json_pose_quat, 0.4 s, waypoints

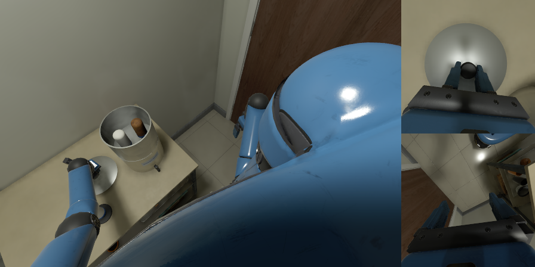R 312 -485 185, 4 -1 -100, 26 96 0, 94. L 641 220 43, 32 11 -94, 33 -94 0, 35. Base. Head -37 60. Camera 83 -40 948, 40 -30 -87, -61 -80 0
{"right": {"position": [0.312, -0.485, 0.185], "rotation": [0.019, 0.132, 0.991, -0.005], "gripper": 0.094}, "left": {"position": [0.641, 0.220, 0.043], "rotation": [0.027, -0.971, -0.166, -0.171], "gripper": 0.035}, "base": [0.000, 0.000, 0.000], "head": [-0.650, 1.050]}

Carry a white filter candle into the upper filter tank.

{"left": {"position": [0.641, 0.219, 0.042], "rotation": [0.027, -0.971, -0.166, -0.169], "gripper": 0.062}}
